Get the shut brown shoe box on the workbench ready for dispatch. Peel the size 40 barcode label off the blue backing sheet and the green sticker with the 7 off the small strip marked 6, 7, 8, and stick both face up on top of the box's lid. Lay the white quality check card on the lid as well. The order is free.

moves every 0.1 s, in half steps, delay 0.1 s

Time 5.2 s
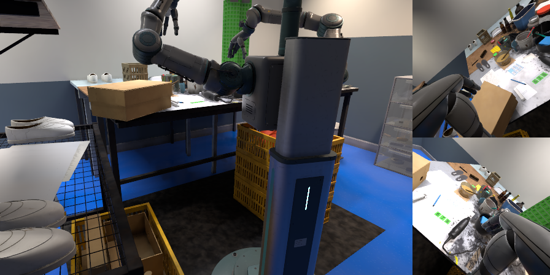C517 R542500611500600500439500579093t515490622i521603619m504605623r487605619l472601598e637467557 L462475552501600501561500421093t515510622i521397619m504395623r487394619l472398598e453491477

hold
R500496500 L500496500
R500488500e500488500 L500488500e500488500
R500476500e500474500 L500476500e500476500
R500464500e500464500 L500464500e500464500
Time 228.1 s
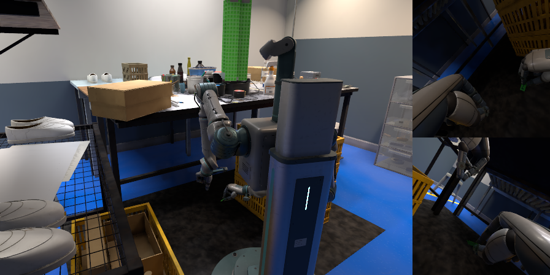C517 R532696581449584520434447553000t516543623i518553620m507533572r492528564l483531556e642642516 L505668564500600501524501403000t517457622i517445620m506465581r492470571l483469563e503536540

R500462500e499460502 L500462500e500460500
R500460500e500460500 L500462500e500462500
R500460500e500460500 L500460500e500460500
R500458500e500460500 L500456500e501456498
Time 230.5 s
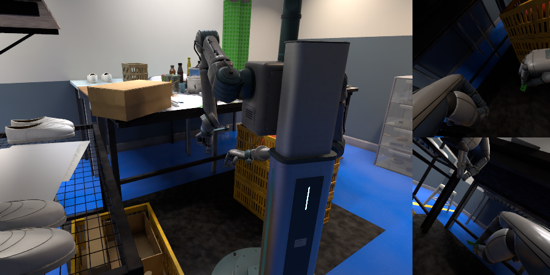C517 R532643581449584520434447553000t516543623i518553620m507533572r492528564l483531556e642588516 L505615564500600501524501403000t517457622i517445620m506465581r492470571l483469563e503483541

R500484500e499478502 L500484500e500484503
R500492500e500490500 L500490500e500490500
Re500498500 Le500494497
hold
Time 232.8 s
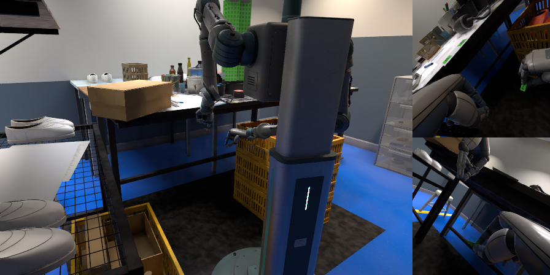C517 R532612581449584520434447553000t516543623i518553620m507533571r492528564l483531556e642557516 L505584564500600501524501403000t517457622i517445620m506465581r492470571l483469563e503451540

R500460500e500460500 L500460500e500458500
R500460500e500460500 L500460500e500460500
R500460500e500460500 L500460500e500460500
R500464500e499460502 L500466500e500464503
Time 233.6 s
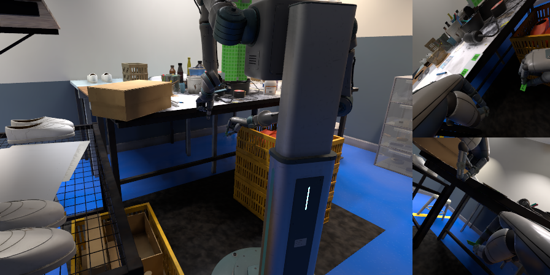C517 R532598581449584520434447553000t517542623i518553620m507533571r492528564l483531556e641543517 L505571564500600501524501403000t517457622i517445620m506465581r492470571l483469563e503439541

hold
hold
R500500500
hold
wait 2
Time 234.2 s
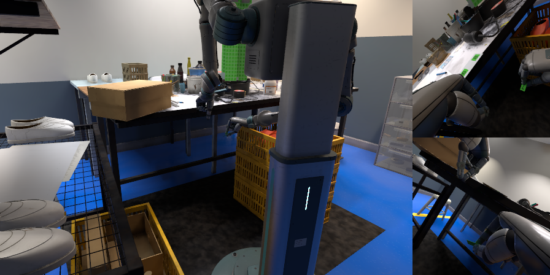C517 R532598581449584520434447553000t517542623i518553620m507533571r492528564l483531556e641543516 L505571564500600501524501403000t517457622i517445620m506465581r492470571l483469563e503439541

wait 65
Rt501513495i501489496
hold
hold
hold
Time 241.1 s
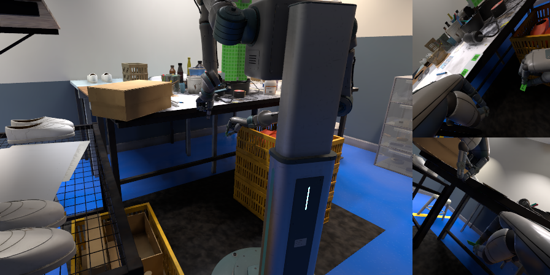C517 R532598581449584520434447553000t516542623i517552620m507533571r492528564l483531556e641543516 L505571564500600501524501403000t517457622i517445620m506465581r492470571l483469563e503439541

hold
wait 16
R502478501502498501500 L498478506
R503452502503496502500t502515494i502491496 L494454513502500501500
R505424503507494505500 L491428520505500503500
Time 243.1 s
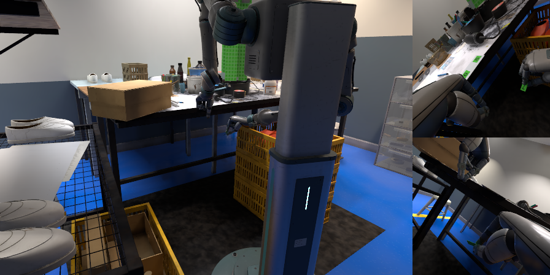C517 R532595581449583520433447552000t516542623i517552620m507533571r492528564l483531556e642543516 L504568565500600501524501403000t517457622i517445620m506465581r492470571l483469563e503437540

R507404505509492504500 L485408524506502502500
R505394506509492504500 L476400530507504500500
R502396504509492504500 L468406531509506501500
R494396505511490505500t502513495i501489496 L460410533509510501500
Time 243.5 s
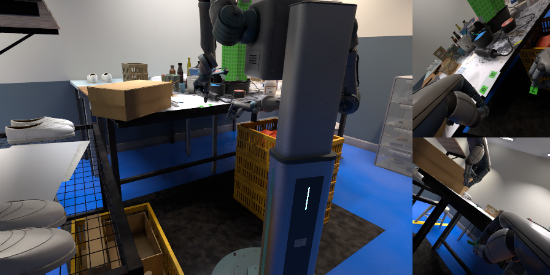C517 R533571582445580523433441544000t516543623i518553620m507533571r492528564l483531556e650540517 L499545572498600507522507403000t517457622i517445620m506465581r492470571l483469563e503417522

R487396505511490508500 L454412534509512501500
R477400505511490508500 L450416533510512503500
R470406504510490507500 L446418531510510503500
R474432502507494505500 L457444519507508500500
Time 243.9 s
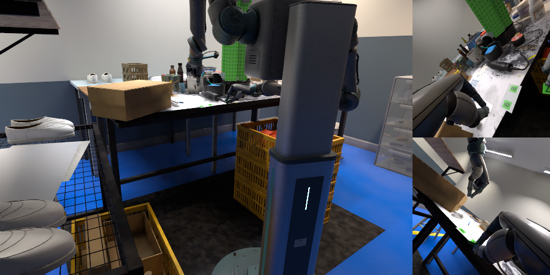C517 R528549584439575525433434533000t516543623i517553620m507533571r492528564l483531556e650538524 L488526579498599515513515402000t517457622i517445620m506465581r492470571l483469563e494410502

R483460500505496503500 L470470508503506500500
R484472501505496503500 L476480503503504500500
R484474501 L476480503504504501500
R486474500502498504500 L477480501504504501500
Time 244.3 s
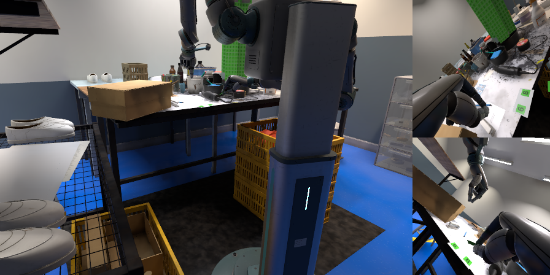C517 R525542584437573526433432530000t516543623i517553620m507533571r492528564l483531556e648538526 L483521580499599517510517402000t517457622i517445620m506465581r492470571l483469563e488411495

R486474500505496503500 L474480502503504502500e500496486
R482474497505496503500 L472480502503504502500e528486505
R477474498503496502500 L470482498503506500500e540482513
R471474496502496501500 L467484491503506500500e530488509
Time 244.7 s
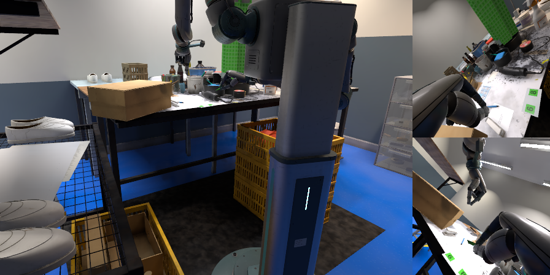C517 R521537583434571526434429526000t516543623i517553620m507533571r492528564l483531556e645538529 L477516581498598520506520402000t517457622i517445620m506465581r492470571l483469563e488410492

R469474495503496502500 L464484489503506500500e518492503
R467476494503496502500 L461484489503506500500e507496500
R460474494503496502500 L455482488503508500500e504498501
R438466490505492503500 L433480480506512499500e505500513
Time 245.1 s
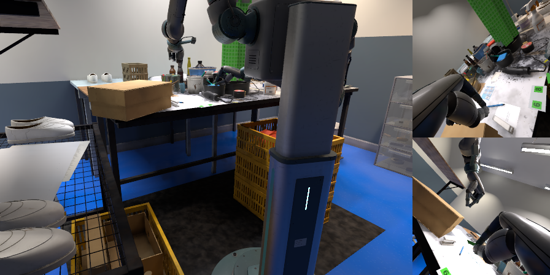C517 R514531582433569526434428523000t516543623i517553620m507533571r492528564l483531556e639539532 L469513578499598522501522402000t517457622i517445620m506465581r492470571l483469563e492408493

R416458487507490505500 L415486464507516500500e502506528
R406458485507490505500 L411506449504516501500e489514536
R401460484507490505500 L415524437501516498500e474524543
R400468488505490503500 L426540431500514500500e463532545
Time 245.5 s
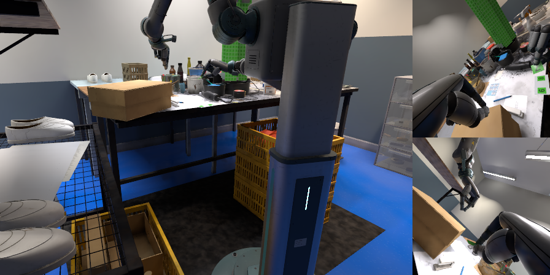C517 R493521579428566523436425513000t516543623i517553620m507533571r492528564l483531556e619538539 L449512568503597526489526404000t517457622i517445620m506465581r492470571l483469563e490411500

R400478493505492503500 L439544434500512500500e461536541
R399490497504494501500 L454536450500510500500e463534528
R397498500504494501500 L468524465500506500500e471524509
R397502503504494501500 L484512484e484512498
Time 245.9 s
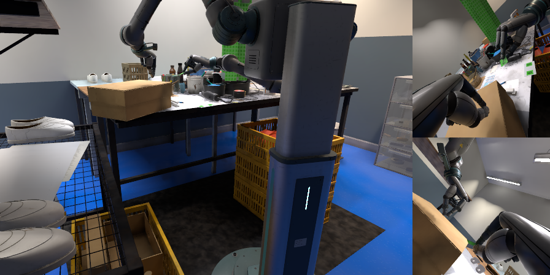C517 R470518578426564521435424507000t516543623i517553620m507533571r492528564l483531556e600531545 L438520556504597526481526405000t517457622i517445620m506465581r492470571l483469563e483418506

R404504503503494500500
R424502503
R450502504502498501500
R476502503
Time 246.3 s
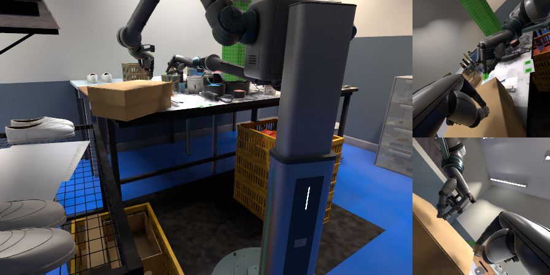C517 R453519578426564519435424503000t516543623i517553620m507533571r492528564l483531556e587520549 L438521556504597525481526405000t517457622i517445620m506465581r492470571l483469563e482418506

R495502504
hold
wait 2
Lt501498499i500496501m500501499
Lt521487495i498476503m499497513r500500505l501499502
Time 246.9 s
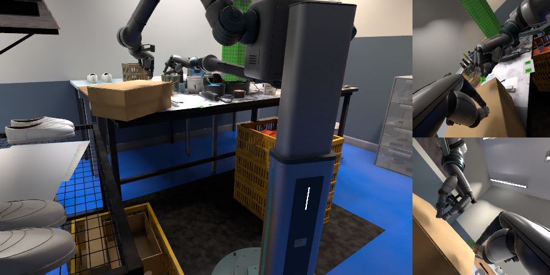C517 R452519578426564520435424503000t516543623i517553620m507533571r492528564l483531556e586519550 L438521556504597525481526405000t517456622i517444621m506465581r492470571l483469563e482418506

Lt538474485i501445495m497457541r497480534l498495516
Lt541462472i505426476m497414536r493432546l488470537
Lt525457462i507439470m499392501r492397520l479431530
Lt502461463i509465474r494411494l477419504
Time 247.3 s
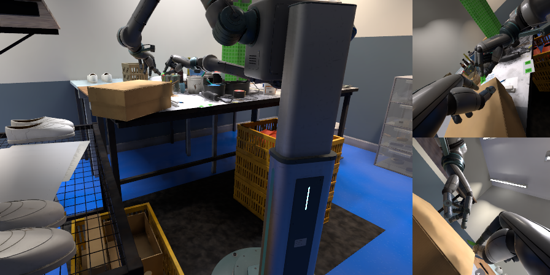C517 R452519579426564520435424503000t516543623i517553620m507533571r492528564l483531556e586519550 L438521556504597525481526405026t563421597i520372605m503389622r485413619l473443599e482418506

Rt502513495i502490496 Lt496476476r498452480l486439484
Rt502512495i502491496 Lt497490489i504498497m501492492l496477486
Rt501512495i502490496 Lt499502503i503506506m500519515r500505504l500495495
Rt501511495i502491496 Lt495512514i503516515m500572524r502545520l503517512
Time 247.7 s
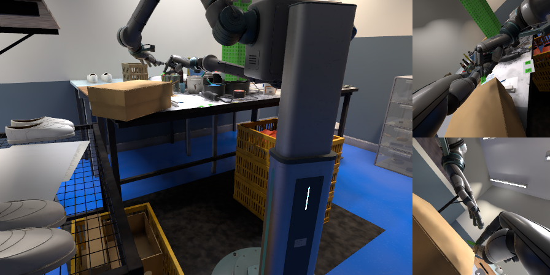C517 R452519579426564520435424503000t517543623i518553620m507533571r492528564l483531556e586519550 L438521556504597525481526405025t559398575i527362594m504356602r483366600l459385586e482418506

Rt500511495i501490496 Lt485518519i503521517m501608493r506590503l511555514
Lt476518515i501522516m501595464r508597468l519579492
Ri500491496 Lt479513507m501553452r505565456l519569468
Rt501510495 Lt487507502i500509505r502524465l513536467
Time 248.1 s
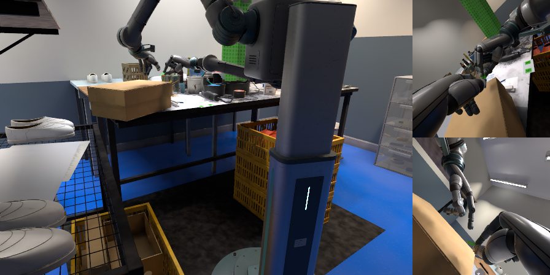C517 R452519579426564520435424503000t516543622i518553620m507533571r492528564l483531556e586519550 L438521556504597525481526405000t537417594i529386614m505467587r490468586l475461587e482418506

Lt496503500i500504502m500504488r502505484l507509482
Ri501492496 Lt500503501m500501495r500502492
R500502500i501491496 Lr500502495l501501497
R500508500t501511496 Lr500501497
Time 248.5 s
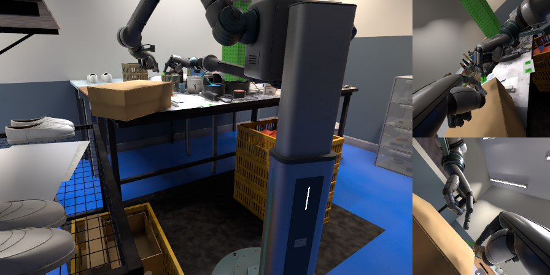C517 R452519579426564519435424503000t516543622i519553619m507533571r492528564l483531556e586519550 L438521556504597525481526405000t533421594i529390616m505471574r492474570l481471568e482418506

R500512500 Lt500501500l501500497
R500512500t501511496i500490496 Lr500500499
R500510500t501512496 Ll501500498
R500510500
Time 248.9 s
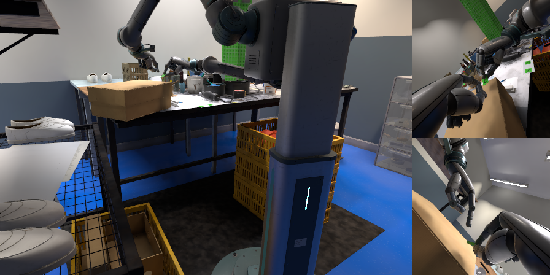C517 R452521578426564519435424503000t516543622i519553619m507533571r492528564l483531556e587520550 L438521556504597525481526405000t533422594i529390616m505471574r492474569l481471566e482418506

R500512500t501511496i501491496
R500512500t502512495i501489496
R500510500
R502508501
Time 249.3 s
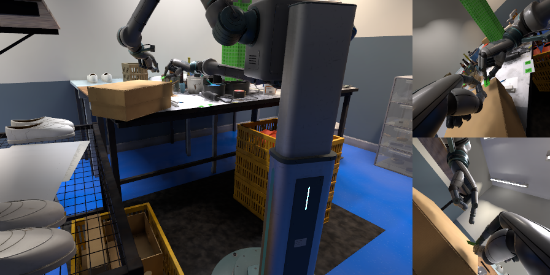C517 R452524578426564520435424503000t516543622i517553620m507533571r492528564l483531556e587520550 L438521556504597525481526405000t533422594i529390616m505471574r492474569l481472565e482418506

R502508501
R500506500
R500506500
R500506500
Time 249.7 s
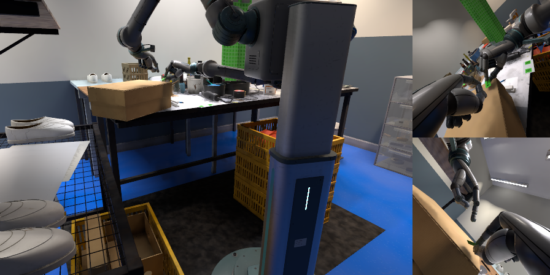C517 R452525579426564520435424503000t516542623i517552620m507533571r492528564l483531556e587520550 L438521556504597525481526405000t533422594i529390616m505471574r492474569l481472565e482418506

R500508500
R500508500
R500506500
R500506500
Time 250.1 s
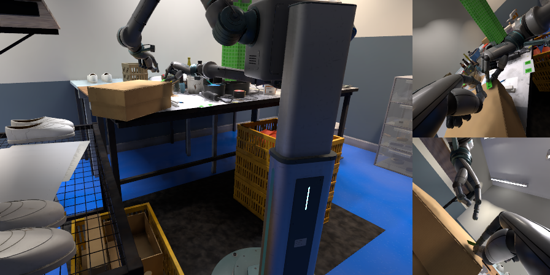C517 R452527578426564519435424503000t516542623i517552620m507533571r492528564l483531556e587520550 L438521556504597525481526405000t533422594i529390616m505471574r492474569l481472565e482418506

R500506500
R500506500
R500508500
R500500500
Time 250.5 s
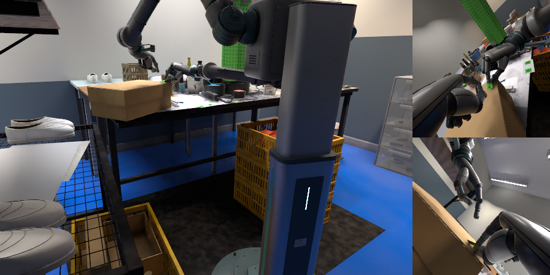C517 R452528578425564519436424503000t516543622i517553620m507533571r492528564l483531556e587520550 L438521556504597525481526405000t533422594i529390616m505471574r492474569l481472565e482418506

hold
hold
hold
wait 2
L500502503
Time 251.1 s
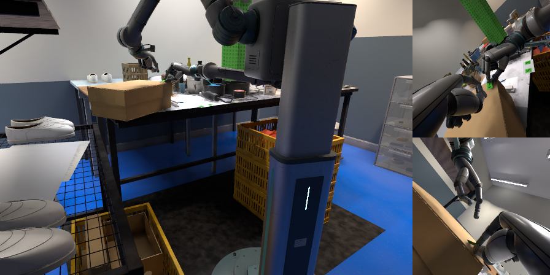C517 R452528578426564519435424503000t516543622i517553620m507533571r492528564l483531556e587520550 L438521556504597525481526405000t533422594i529390616m505471574r492474569l481472565e482418506

L505510511
L509520521
L513530534
L515536538
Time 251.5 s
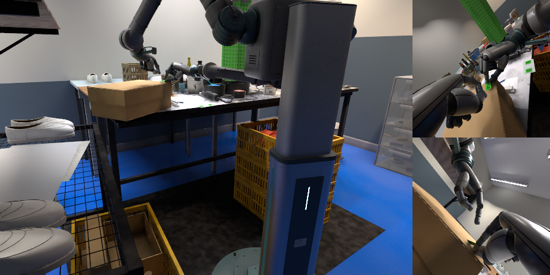C517 R452528578426564520435424503000t516543622i517553620m507533571r492528564l483531556e587520550 L440525560505597525481526405000t533422594i529390616m505471574r492474569l481472565e481420508

L512532528
L507520515
L504512505
L502508501
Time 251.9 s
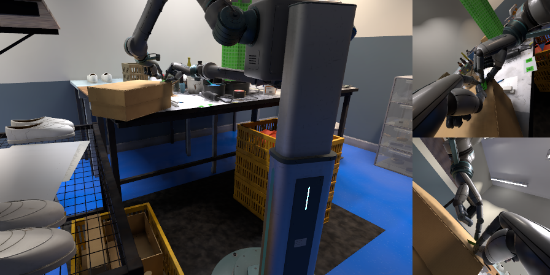C517 R452528578426564520435424503000t516543622i517552620m507533571r492528564l483531556e587520550 L442530564505597525482526405000t533422594i528390616m505471574r492474569l481472565e479423511

L502506501
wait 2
Li502499499
hold
L500506503
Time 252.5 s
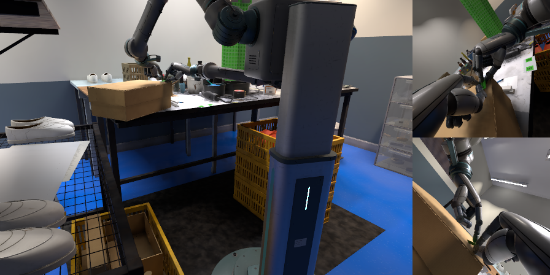C517 R452528578426564520435424503000t516542622i517552620m507533571r492528564l483531556e588520550 L442530565505597526482526405000t533422594i528390616m505471574r492474569l481472565e479424511

L502512501
L500510500
L500508500i503498500
L502506501
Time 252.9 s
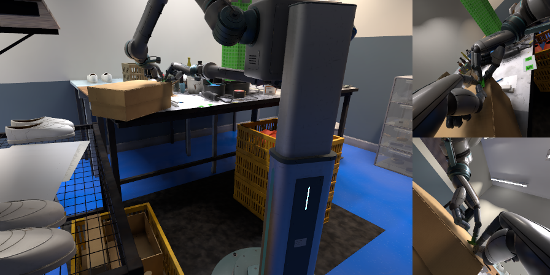C517 R452528578426564520435424503000t516542623i517552620m507533571r492528564l483531556e588520550 L442532565505597526482526405000t533422594i528390615m505471574r492474569l481472565e478424511

L502506501
Li502499499
Li502500499
Li502500499
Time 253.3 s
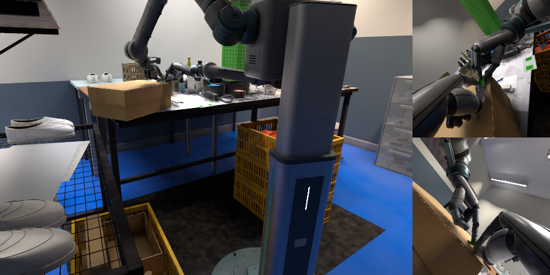C517 R453528579426564520435424503000t516542623i517552620m507533571r492528564l483531556e588520550 L442532565505596526482527405000t533422594i529389616m505471574r492474569l481472565e477425511

hold
L502506501i502501500
hold
hold
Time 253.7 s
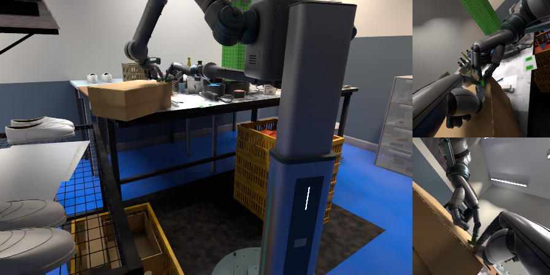C517 R453528579426564520435424503000t516542623i517552620m507533571r492528564l483531556e588520550 L442533565505596527482527405000t533422594i529389615m505471574r492474569l481472565e477425511

Rt501510497i501492498
R498498499t500503499i500497499 Li502502501
Rt500499500i500501500m500499500r500500499
R500496500t500497500i499504501m500499500r500499500 L502506501
R502496501t500495499i499506501m500501500r499500500
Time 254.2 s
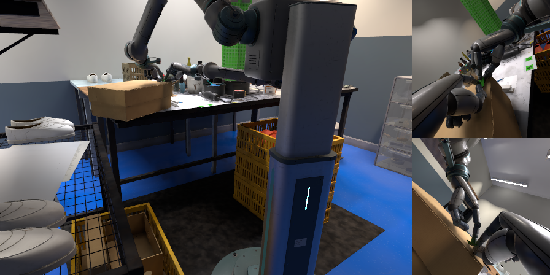C517 R453527578426564520435424503000t516541623i517552620m507533571r492528564l483531556e588520550 L442533565505596527482527405000t533422594i529389615m505471574r492474569l481472565e477425511

R503496502t500492499i498510502m500501503r499501506l500500506 L500506500
R506496502t500492499i499511502m500503509l499500505
R508496503t499494499i499507501r499502510l499501509
R508500503t499496499i500501500m500502508l500500504 Li500504502
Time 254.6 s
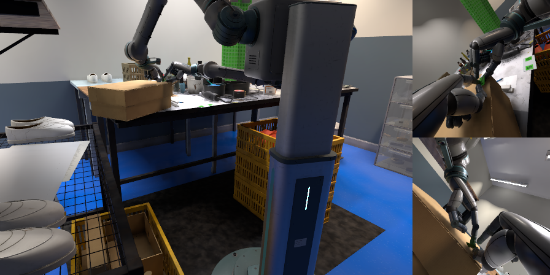C517 R454526579426564520435424503000t516534622i516563622m507534576r492529570l483531561e589520550 L442533565505596526482527405000t533422594i531388615m505471574r492474569l481472565e477425511

R509500501i500498500m500501507r500502506l500500506 L500504500
R510500503m500501506r500501503l500501506 Li499503502
R509500504t499498501m500501505r500501502
R508500503t499499501l500501502 L500504500
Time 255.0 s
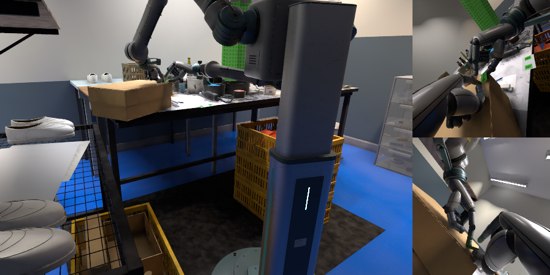C517 R456526579426564520435424503002t515532621i516562622m507536585r491531577l482531568e591521551 L442533565505596526482526405000t533422594i530390616m505471574r492474569l481472565e477425512

R509500501l500501502 Li498502501
R509500501t500500501 Li498503501
R508498503t500501501 L500506500
R508496503
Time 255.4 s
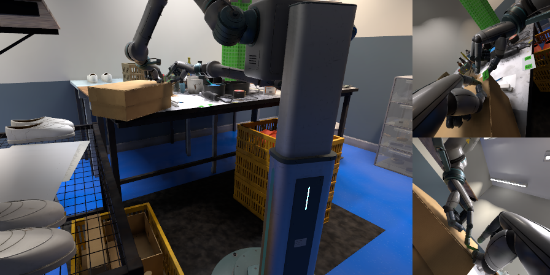C517 R458526579426564520435424503003t514531622i516562622m507536587r491531578l482532570e592522551 L442534565505596526481527405000t533422594i529390616m505471574r492474569l481472565e477426512

R506496502t500502500 Li499501500
R502498501 L497504500
Rt500502500 Li499502501
L499506502
